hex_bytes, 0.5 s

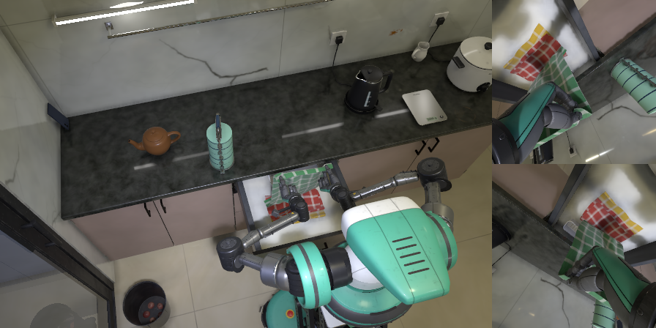R 343 1480 874, -25 -7 97, -2 100 6, 0, tips 15 41 126, 25 47 125, 6 50 126, -10 43 56, -22 42 51. L 145 1488 826, -25 -9 97, 2 -100 -8, 0, tips 18 -41 125, 21 -53 126, 6 -46 125, -10 -43 56, -22 -42 51. Base. Camera 2518, -1 85 52, 100 1 0

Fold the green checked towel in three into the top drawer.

80397C6347128027FEFFF8008008008008008008008008008008008008008008007FD67961D90E811802FFF800800800800800800800800800800800800800800800800800800
